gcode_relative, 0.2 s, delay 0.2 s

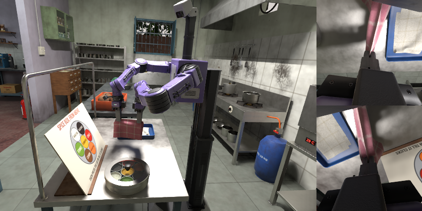R 468 110 171, -4 0 -100, 17 99 0, 2. L 338 132 172, 4 0 -100, -17 -99 -1, 3. Base. Camera 295 1134 573, -7 -96 -28, -100 5 6

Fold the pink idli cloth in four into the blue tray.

T1 G91 G1 X-0.1 Y0.5 Z0.5 A0.0 B0.0 C0.0 S3.0
T2 G91 G1 X0.1 Y0.4 Z-0.6 A0.0 B0.0 C0.0 S3.5
M100 (base) -0.1 0.0 -1.3
